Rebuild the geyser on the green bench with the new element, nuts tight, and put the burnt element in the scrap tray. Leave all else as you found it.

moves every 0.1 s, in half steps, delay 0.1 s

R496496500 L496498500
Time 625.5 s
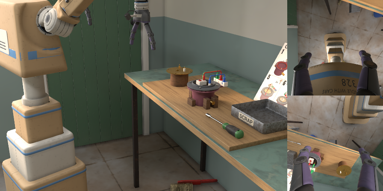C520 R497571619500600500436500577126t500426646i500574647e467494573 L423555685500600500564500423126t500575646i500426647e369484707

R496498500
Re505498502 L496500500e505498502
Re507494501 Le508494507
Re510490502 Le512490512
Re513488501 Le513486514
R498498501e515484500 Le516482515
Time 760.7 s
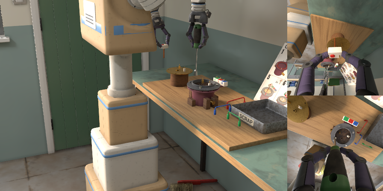C520 R557575627499600500561501421020t500481645i500518646e558473578 L524590707529588462580500560031t500524646i500477646e454518753

R515496504502614499500
R515498504502610499500e512520503
R515498504500610500500e510518507
R515498504500614500500e508520507
R515498504500612500500
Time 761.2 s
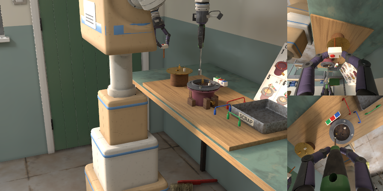C520 R562574629500600500467500406020t500481645i500518646e562478578 L524590707529588462580500560031t500524646i500477646e454518753

R517498503500612500500
R517496503500614500500 L498496496
R514496502499612498500
R515498504499614498500
R515498504502610499500e504516509
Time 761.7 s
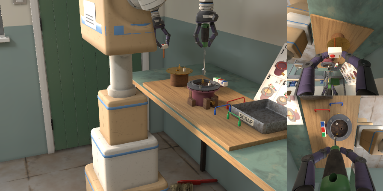C520 R566574630501600500402500478020t500481645i500518646e564484579 L524590707529588462580500560031t500524646i500477646e454518753

R515498504502610499500e498504510
R516496501502612499500e498504510
R514496502500612500500e497506512
R515498504500610500500e497506512
R515498504502606499500e495502513
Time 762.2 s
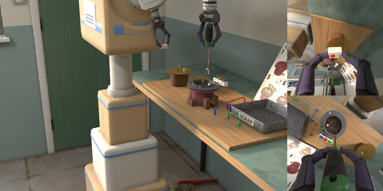C520 R571574632500600499428501569020t500481645i500518646e565487580 L524590707529588462580500560031t500524646i500477646e454518753

R512496501502584499500e497504508
R508496499502564499500e499506507
R504496498500532500500
R501498497500512500500
hold
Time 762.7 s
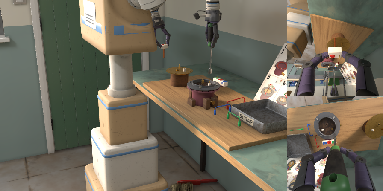C520 R574574633500600499476501597020t500481645i500518646e564487582 L524590707529588462580500560031t500524646i500477646e454518753

hold
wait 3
R498496495
hold
hold
hold
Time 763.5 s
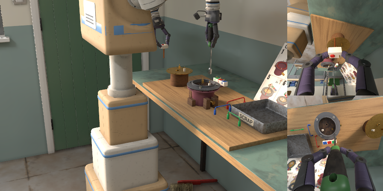C520 R574574633500600499476501597020t500481645i500518646e565487582 L524590707529588462580500560031t500524646i500477646e454518753

R504508489507504510500
R511518480513508518500
R516522473515508524500
R516520473514506522500
R509516485508504514500
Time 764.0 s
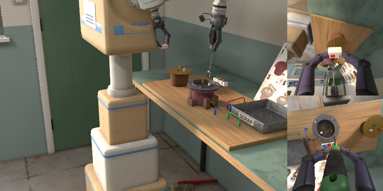C520 R576578630488599508481490598020t500481645i500518646e569492574 L525590707529588462580500560031t500524646i500477646e454518753

R501512493
R495506498
R497504497
R498504496500502500500
R500504496501504502500
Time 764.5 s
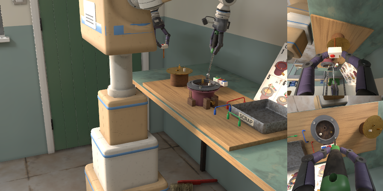C520 R576581629484598510483487598020t500481645i500518646e572495571 L524590707529588462580500560031t500524646i500477646e454518753

R497502497501508502500
R492498497500510500500
R490498498498512501500
R488498499498512501500
R489498500499502498500
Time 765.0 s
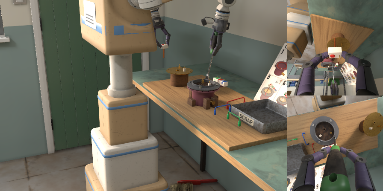C520 R576582629484598511491488599020t500481645i500518646e572496571 L524590707529588462580500560031t500524646i500477646e454518753

R487496501498492495500
R486496504496486491500
R485496505496486491500
R485496505496486491500
R487496506496486491500
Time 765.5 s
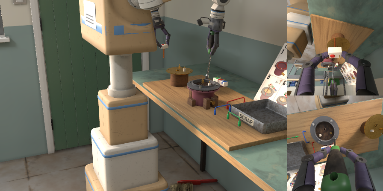C520 R573582630490599507483492598020t500481645i500518646e571495574 L524590707529588462580500560031t500524646i500477646e454518753

R485498507494484492500
R487498506494484492500
R487498506494486492500
R491500504495490494500
R495500502498492495500
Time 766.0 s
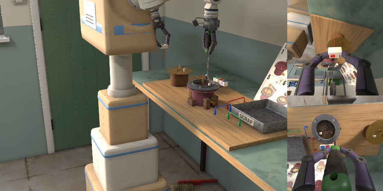C520 R570582632497600500470499595020t500481645i500518646e567493581 L524590707529588462580500560031t500524646i500477646e454518753

R498500501498494496500
hold
R499500498499500498500
hold
R500498496
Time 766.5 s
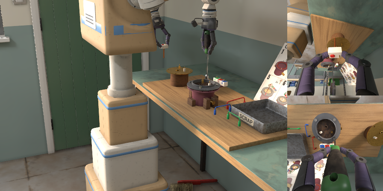C520 R570583633499600498467502594020t500481645i500518646e566493583 L524590707529588462580500560031t500524646i500477646e454518753

R500498496502492499500
R498498496502454499500
R498498496500412500500e488480508
R498498496500388500500
R498498496502384499500
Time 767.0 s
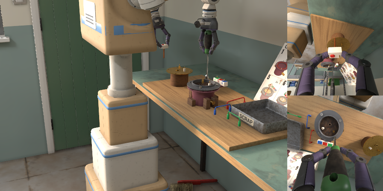C520 R570582633500600498432501574020t500481645i500518646e565491584 L524590707529588462580500560031t500524646i500477646e454518753

R498498496501384497500
R498498496501384497500e483476510
R498498496502384499500
R498498496502386499500
R498498496502382499500
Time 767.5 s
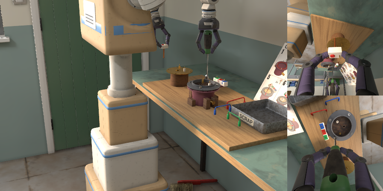C520 R570583633501600499402501480020t500481645i500518646e561484585 L524590707529588462580500560031t500524646i500477646e454518753

R499498498502384499500e494492505
R499498498502384499500e501502502
R499498498502382499500
R498498496502384499500e503502497
R498498496502382499500e505506498
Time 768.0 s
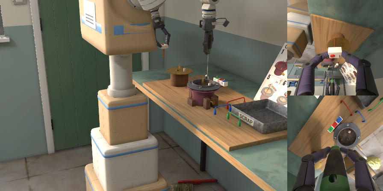C520 R570582633501600500466501406020t500482645i500519646e560482585 L524590707529588462580500560031t500524646i500477646e454518753

R501498497502382499500e507508497
R499498498502386499500e504504498
R499498498503386501500e503506501
R499498498501384502500e503506501
R499498498502384499500e503506501
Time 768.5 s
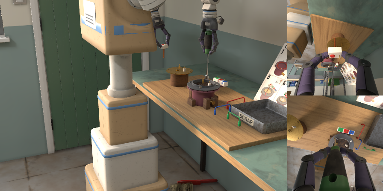C520 R570582633500600501563501423020t500482645i500519646e560482584 L524590707529588462580500560031t500524646i500477646e454518753

R497500499502384499500t500518492i500473488
R499498498503384501500t500506498i500490497
R499498498501398502500t500499500i500501500
R498498496500478500500t500497500i500503500
R498498496500562500500t500496500i500505500
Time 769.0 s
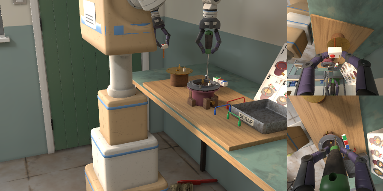C520 R570582633499600500600501505024t500480645i500520646e558480586 L524590707529588462580500560031t500524646i500477646e454518753

R498498496500612500500t500492500i500508500
R498498496500622500500
R498496496499626498500t500496500
R498496496497624499500i500501500
R497496497500624500500t500500501
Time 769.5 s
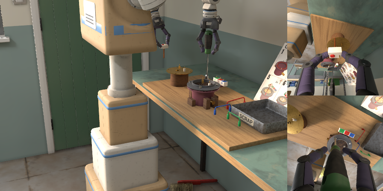C520 R571582633500600500559500419040t500472645i500528646e562484584 L524590707529588462580500560031t500524646i500477646e454518753

R496496495500620500500
R498496495500622500500
R498498496500626500500
R498498496500624500500
R498498496498622501500e502514505
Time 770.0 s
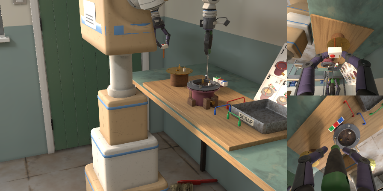C520 R570582633500600501455501411039t500472646i500528646e566491582 L524590707529588462580500560031t500524646i500477646e454518753

R499498498500622500500e497502508
R497498499500624500500e497500508
R498498496500624500500e500506504
R498498496500626500500e498502505
R498498496500624500500
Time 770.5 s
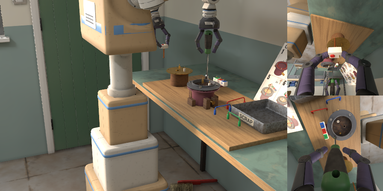C520 R570582633500600500400500498039t500472646i500528646e567493582 L524590707529588462580500561031t500524646i500477646e454518753

R498496496500624500500e498500505
R498498496500624500500e497498503
R498498496500624500500e497498503
R497498497500622500500e499502503
R498498496500626500500e501506502
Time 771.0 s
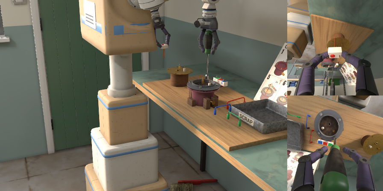C520 R570582633500600500451500587039t500472646i500528646e566493582 L524590707529588462580500560031t500524646i500477646e454518753

R498498496502626499500e499502503
R498498496502622499500t500506500i500496501e499500503
R498496496500624500500
R498496496501616502500t500506499i500496500e501506502
R498498496500576500500t500506500i500494500
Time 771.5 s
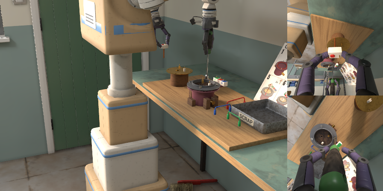C520 R570582633500600500556500583031t500477646i500525647e567493582 L524590707529588462580500560031t500524646i500477646e454517753

R498498496t500505500i500494500
Rt500505500i500495500
Rt500504499i500494498
R498498496500492500500t500513495i500480492
R498498496500452500500t500521490i500469485e495488502
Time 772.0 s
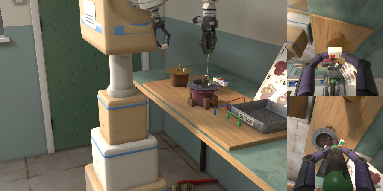C520 R570582633500600500573500569023t500481646i500521647e567493582 L524590707529588462580500560031t500524646i500477646e454518753

R498498496502408499500t500519492i500473488
R497496497502382499500t500517492i500475489
R497496497500374500500t500516493i500476490e485474507
R498498496500376500500t500515494i500477491
R500496496500374500500i500478491
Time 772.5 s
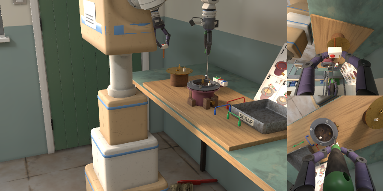C520 R570582633500600500495500600021t500483646i500520646e565489582 L524590707529588462580500560031t500524646i500477646e454518753

R498496496500376500500t500514495i500479492e483476510
R498498496500378500500
R498498496500378500500
R500496496500376500500
R500498496502378499500t500513495i500480493e495494504
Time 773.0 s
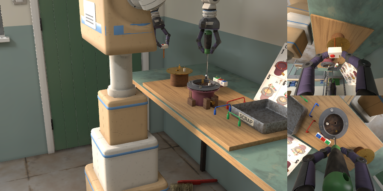C520 R570582633500600500409500541021t500482646i500520646e561483584 L524590707529588462580500560031t500524646i500477646e454518753

R498498496502378499500e501502502
R498498496502376499500e503506501
R498498496499376498500e500506504
R498496496499378498500
R499498498500378500500e498502505
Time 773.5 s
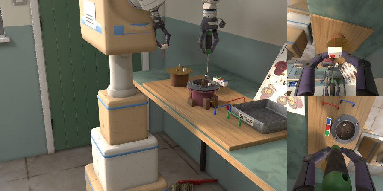C520 R570582633500600500422500438021t500482646i500520646e560482584 L524590707529588462580500560031t500524646i500477646e454518753

R499498498500378500500e503506501
R499498498502376499500e503506501
R498498496502378499500e499502503
R498498496500378500500e500504504
R497498497500378500500e500504504
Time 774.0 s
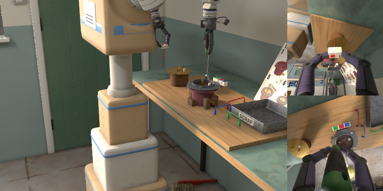C520 R571582633499600500519500402021t500482646i500520646e560482584 L524590707529588462580500560031t500524646i500477646e454518753

R497498499502378499500e498502505
R499498498502376499500e499502503
R498498496502376499500t500510496i500485495
R498498496500376500500t500503499i500495499
R498498496500390500500t500499500i500501500
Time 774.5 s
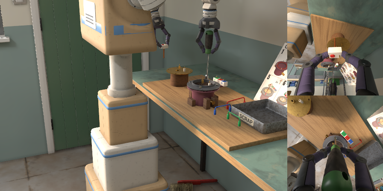C520 R570582633500600500595500470021t500482646i500520646e560481585 L524590707529588462580500560031t500524646i500477646e454518753

R498498496500472500500t500497500i500503500
R498498496500562500500t500495500i500505500
R498498496500614500500t500490500i500508500
R498498496500624500500t500492500i500506500
R498498496502626499500t500496500i500503500
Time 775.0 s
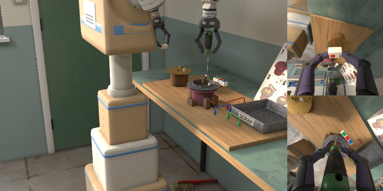C520 R570582633499600500588500453036t500473646i500527647e559481585 L524590707529588462580500560031t500524646i500477646e454518753

R498498496502624499500
R498498496500620500500
R498498496498624501500
R498498496500624500500
R498498496500626500500
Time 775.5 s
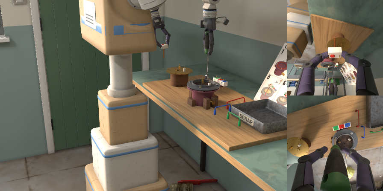C520 R570582633500600500499500400040t500471646i500528647e564488582 L524590707529588462580500560031t500524646i500477646e454518753

R497498497500624500500
R497498497500624500500
R498498496500620500500e500506504
R498498496500622500500
R498496496500624500500e496498506
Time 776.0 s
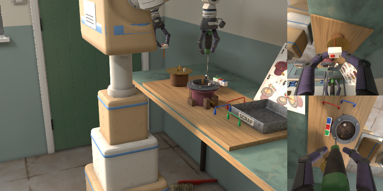C520 R571582633500600500411500455040t500471646i500528647e567493581 L524590707529588462580500560031t500524646i500477646e454518753

R498496496501624502500e496498506
R498498496501624502500e498500505
R498498496501624502500e498500505
R498498496500622500500
R498498496500624500500e498502505
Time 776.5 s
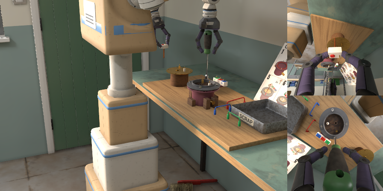C520 R570582633500600500419500559040t500471646i500528647e567493581 L524590707529588462580500560031t500524646i500477646e454518753

R497498497500624500500e498502505
R498496496500624500500e496498506
R499496498501622502500e497498503
R498498496501622502500t500505500i500495500
R498498496500626500500e499502503
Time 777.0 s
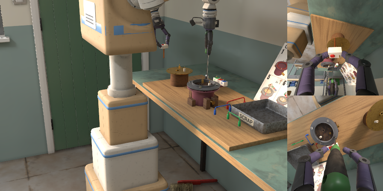C520 R570582633500600500514500599040t500472646i500528647e567493582 L524590707529588462580500560031t500524646i500477646e454518753

R498498496500616500500t500505500i500495500
R498498496500576500500t500505500i500495500
Rt500505500i500495500
Rt500505500i500495500
Rt500505500i500495500
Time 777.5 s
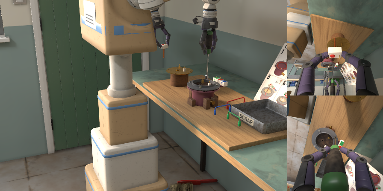C520 R570582633499600500572500569023t500480646i500521647e567494581 L524590707529588462580500560031t500524646i500477646e454518753

R498496496502492499500t500503500i500494500
R498496496500452500500t500504498i500493497e492484506
R498498496499408498500t500509496i500486494
R497498497499382498500t500514494i500480491
R497498497500378500500i500482492
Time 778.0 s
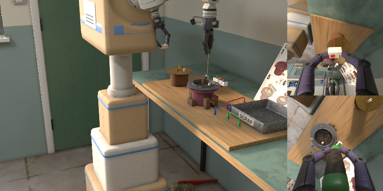C520 R570582633500600500537500593019t500482646i500518646e566492582 L524590707529588462580500560031t500524646i500477646e454518753

R498496496500376500500i500481493e483474512
R501496497500376500500
R499496498500378500500
R498496496500378500500
R498496496499378498500
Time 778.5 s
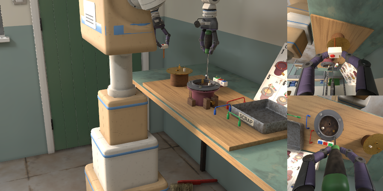C520 R570582633500600500435500576018t500483646i500518646e563486584 L524590707529588462580500560031t500524646i500477646e454518753

R498498496499376498500
R498496496498376501500
R498496496498376501500e494498507
R499496498500376500500e503506501
R499498498502378499500
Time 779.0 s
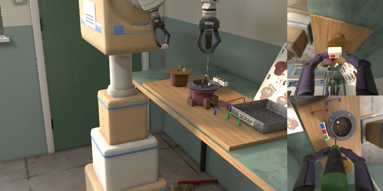C520 R570582633500600499403500477018t500483646i500518646e560482585 L524590707529588462580500560031t500524646i500477646e454518753

R498498496499376498500e497498503
R497496497499378498500e499502503
R497498497500378500500
R498498496500376500500e500502500
R498496496500378500500e505506498
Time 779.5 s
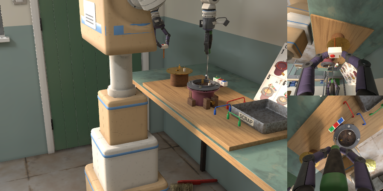C520 R570582633501600500475500403018t500483646i500518646e559481585 L524590707529588462580500560031t500524646i500477646e454518753

R498496496500376500500e504504498
R498498496500378500500e499500503
R498498496500376500500e501502502
R498498496500376500500
R498498496500376500500t500510497i500486495e499502503
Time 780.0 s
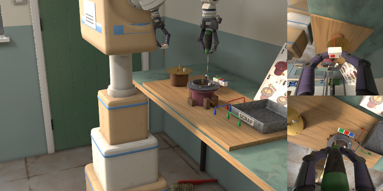C520 R570582633500600500573500432018t500483646i500518646e560482585 L524590707529588462580500560031t500524646i500477646e454518753

R498496496500374500500t500503499i500495499
R500496496500394500500t500499500i500501500
R500498496500476500500t500497500i500503500
R498498496500562500500t500495500i500505500
R498498496500610500500t500490500i500510500
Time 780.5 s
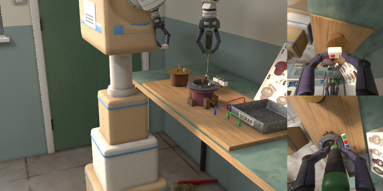C520 R570582633500600500600500491023t500480646i500520647e558480585 L524590707529588462580500560031t500524646i500477646e454518753

R499496498500622500500t500492500i500508500
R497498497500622500500i500505500
R497498497502626499500t500499500
R498498496502622499500
R498496496500624500500
